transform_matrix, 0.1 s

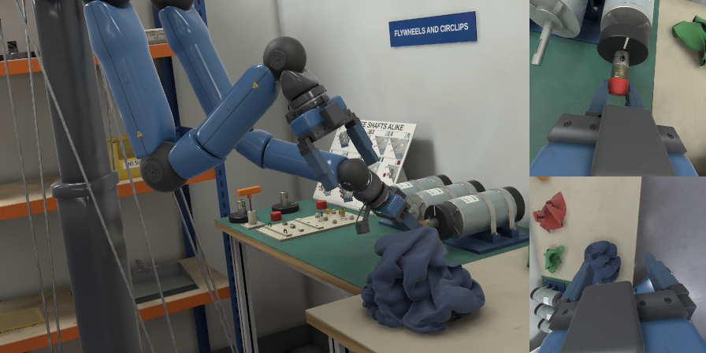R 506 -306 329, 43 -9 -90, -65 -72 -24, 94. L 608 196 79, 56 40 -72, 58 -82 0, 34. Camera 595 -1547 562, -19 97 -18, 98 17 -11
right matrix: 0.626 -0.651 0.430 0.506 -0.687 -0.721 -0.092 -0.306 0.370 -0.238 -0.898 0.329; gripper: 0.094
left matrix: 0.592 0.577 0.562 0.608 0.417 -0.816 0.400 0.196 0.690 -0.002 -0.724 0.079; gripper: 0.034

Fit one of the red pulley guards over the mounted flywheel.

left matrix: 0.592 0.577 0.562 0.612 0.417 -0.816 0.400 0.198 0.690 -0.003 -0.724 0.079; gripper: 0.001
